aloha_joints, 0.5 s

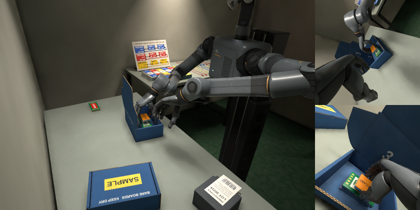R joints 30 34 -55 112 13 -78 60, 538 -38 79, -1 0 -100, 99 15 -1, 40, tips 17 18 124, 26 74 125, 6 74 124, -15 74 121. L joints 38 99 -54 141 66 -30 -13, 489 202 194, 40 13 -91, -30 95 0, 66, tips 17 -6 124, 27 -88 125, 6 -88 125, -16 -88 121. Torso joints 661. Base. Camera 702 890 644, -22 -86 -46, -97 23 3
[0.670, 1.719, -0.940, 2.460, 1.153, -0.519, -0.228, 0.68, 0.017, -0.006, 0.124, 0.027, -0.088, 0.125, 0.006, -0.088, 0.125, -0.016, -0.088, 0.121, 0.528, 0.598, -0.954, 1.962, 0.235, -1.363, 1.042, 0.42, 0.017, 0.018, 0.124, 0.026, 0.074, 0.125, 0.006, 0.074, 0.124, -0.015, 0.074, 0.121, 0.661, 0.000, 0.000, 0.000]

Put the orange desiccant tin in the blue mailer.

[0.670, 1.719, -0.940, 2.459, 1.153, -0.520, -0.228, 0.68, 0.017, -0.005, 0.124, 0.028, -0.088, 0.125, 0.006, -0.088, 0.125, -0.017, -0.088, 0.121, 0.518, 0.597, -0.986, 1.919, 0.208, -1.309, 1.062, 0.41, 0.017, 0.017, 0.124, 0.026, 0.074, 0.125, 0.006, 0.074, 0.124, -0.015, 0.074, 0.121, 0.661, 0.000, 0.000, 0.000]
